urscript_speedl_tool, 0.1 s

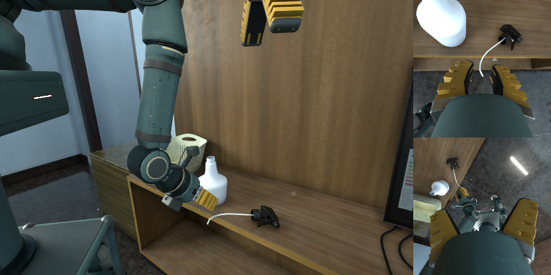R 85 -41 336, 0 100 0, 10 0 -100, 87. L -25 311 495, 52 73 44, 67 -3 -74, 32. Camera 411, -2 28 96, 100 6 0

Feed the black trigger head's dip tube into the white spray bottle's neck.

speedl(in_tool([0.000, 0.000, 0.000, 0.00, 0.00, 0.00]), a=5) # right
rq_move(1) # right
speedl(in_tool([0.039, 0.024, 0.028, -0.21, -0.34, 0.25]), a=5) # left
rq_move(74) # left
